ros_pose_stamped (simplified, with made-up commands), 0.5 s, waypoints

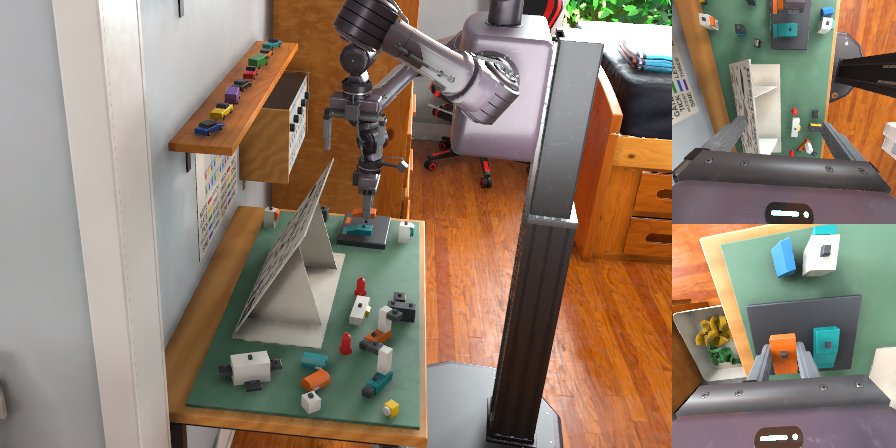R 346 -179 61, 0 0 -100, -4 100 0, 34. L 354 79 341, 0 0 -100, -100 2 0, 110. Base. Camera 95 1689 954, 16 -88 -45, -98 -20 4
right_pose: {position: {x: 0.3463, y: -0.1789, z: 0.0612}, orientation: {x: 0.020, y: -1.000, z: 0.000, w: 0.001}}
right_gripper: {position: 0.0336}
left_pose: {position: {x: 0.3542, y: 0.0787, z: 0.3410}, orientation: {x: 0.698, y: -0.716, z: -0.001, w: 0.002}}
left_gripper: {position: 0.1100}
base: {forward: 0.0000, left: 0.0000, turn_left: 0.000}

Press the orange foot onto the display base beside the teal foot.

right_pose: {position: {x: 0.3478, y: -0.1766, z: 0.0592}, orientation: {x: 0.021, y: -1.000, z: 0.000, w: 0.001}}
right_gripper: {position: 0.0279}
left_pose: {position: {x: 0.3538, y: 0.0795, z: 0.3413}, orientation: {x: 0.698, y: -0.716, z: -0.001, w: 0.001}}
base: {forward: -0.0002, left: 0.0001, turn_left: 0.000}
